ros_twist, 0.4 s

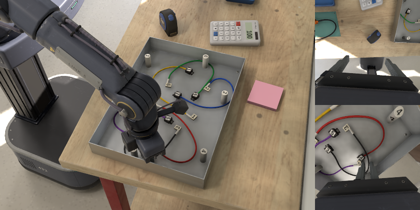R 630 -348 20, 0 0 -100, 78 -62 0, 13. L 431 123 174, 0 0 -100, 0 -100 0, 110. Camera 871 -722 784, -29 54 -79, 91 41 -5

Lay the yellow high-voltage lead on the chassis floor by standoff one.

right_twist: {linear: {x: 0.004, y: 0.002, z: 0.017}, angular: {x: 0.00, y: 0.00, z: 0.00}}
right_gripper: {position: 0.018}
left_twist: {linear: {x: 0.000, y: 0.000, z: 0.000}, angular: {x: 0.00, y: 0.00, z: 0.00}}
left_gripper: {position: 0.110}
